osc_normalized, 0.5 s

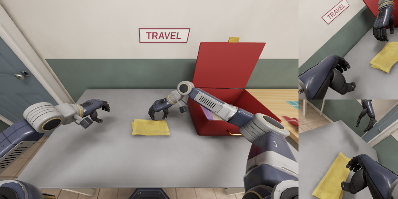R 487 -55 926, 0 2 -100, 0 100 2, 46, tips 15 16 124, 21 77 125, 4 77 125, -13 78 121, -27 79 109. L 445 235 1002, 24 -9 -97, -91 32 -25, 46, tips 15 -16 124, 21 -78 126, 4 -78 125, -13 -78 122, -28 -80 109. Base. Head 0 42. Camera 117 1 1406, 74 0 -67, 0 -100 0

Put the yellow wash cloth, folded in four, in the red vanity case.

[0.006, 0.045, -0.054, 0.000, 0.000, 0.000, 0.04, 0.000, 0.000, 0.000, 0.000, 0.000, 0.000, 0.000, 0.000, 0.000, 0.000, 0.000, 0.000, 0.000, 0.000, 0.000, -0.003, 0.002, 0.002, 0.000, 0.000, 0.000, 0.02, 0.000, 0.000, 0.000, 0.000, 0.000, 0.000, 0.000, 0.000, 0.000, 0.000, 0.000, 0.000, 0.000, 0.000, 0.000, 0.000, 0.000, 0.000, 0.000, 0.000]
